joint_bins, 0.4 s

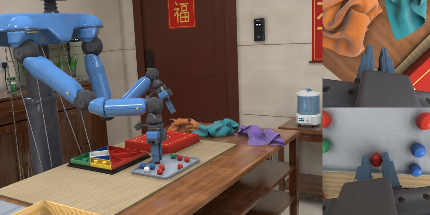R joints -15 46 46 0 -93 1, 668 -63 858, 0 0 -100, 24 -97 0, 22. L joints 36 2 130 0 -106 -2, 413 454 952, 35 26 -90, 55 -83 -2, 13. Torso joints 663. Base. Camera 1698 -1468 1386, -57 80 -18, 82 57 -6

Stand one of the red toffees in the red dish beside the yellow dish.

128 124 146 128 114 128 0 128 128 128 128 128 128 37 128 128 128 128
